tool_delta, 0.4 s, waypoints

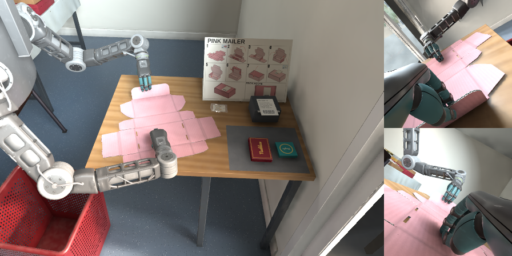R -135 851 792, -16 77 62, -20 -64 75, 0, tips 17 49 120, 24 59 126, 6 59 126, -10 40 66. L -220 809 1106, 5 98 -19, -24 20 95, 0, tips 16 -40 125, 22 -53 125, 5 -54 125, -12 -53 122. Base. Camera 861, 2 70 72, 100 -2 0

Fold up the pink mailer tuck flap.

R503497511501501500532t495461507i500499500m500500500r501500501 L499460443475500500500t501482493i499509497m499503499r500503499 B500500500
